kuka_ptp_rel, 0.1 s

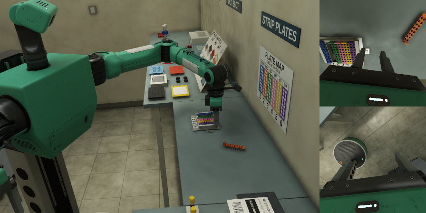R joints -32 86 62 127 -75 115 -143, 351 -467 250, 0 0 -100, 0 -100 0, 110. L joints 87 63 -91 102 88 -87 55, 573 381 70, 0 0 -100, 28 -96 0, 38. Torso joints 632. Base. Camera 855 -670 694, -41 79 -45, 90 42 -9

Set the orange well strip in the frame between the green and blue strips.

R: PTP_REL {A1 0.11, A2 -0.02, A3 0.13, A4 -0.02, A5 0.13, A6 0.17, A7 0.02}
L: PTP_REL {A1 1.37, A2 -3.54, A3 -1.57, A4 -3.00, A5 0.69, A6 0.54, A7 -3.00}
SET_torso({t1 -1.1})
